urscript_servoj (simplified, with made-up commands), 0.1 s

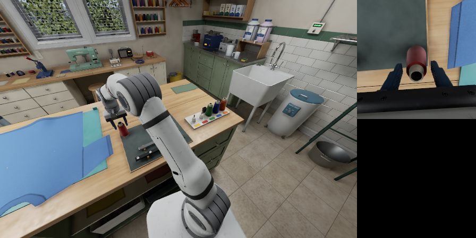R joints -27 37 81 0 62 17, 608 282 997, 0 0 -100, -18 98 0, 55. Torso joints 495. Base. Camera 2 122 1531, 69 -25 -68, -34 -94 0
servoj([-0.4752, 0.6485, 1.4098, 0.0003, 1.0843, 0.2911])
rq_move(127)
set_torso([0.495])
set_base([0.000, 0.000, 0.0000])

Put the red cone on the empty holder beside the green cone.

servoj([-0.4741, 0.6477, 1.4122, 0.0003, 1.0830, 0.2900])
rq_move(139)
